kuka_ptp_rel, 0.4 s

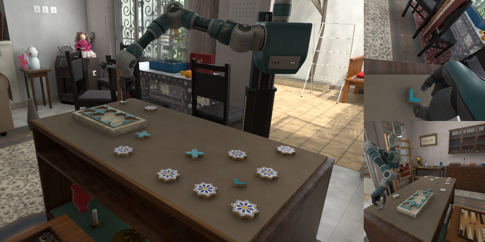R joints 57 124 -106 84 -95 73 -46, -52 -709 871, 0 0 -100, -99 -16 0, 15, tips 15 26 125, 16 69 126, 6 43 74, -10 40 66, -21 39 59. Torso joints 667. Base. Camera 1310 -495 1229, -94 5 -33, 5 100 3

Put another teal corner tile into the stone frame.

PTP_REL {A1 0.12, A2 -0.62, A3 -0.35, A4 -0.48, A5 0.09, A6 -0.22, A7 0.15}
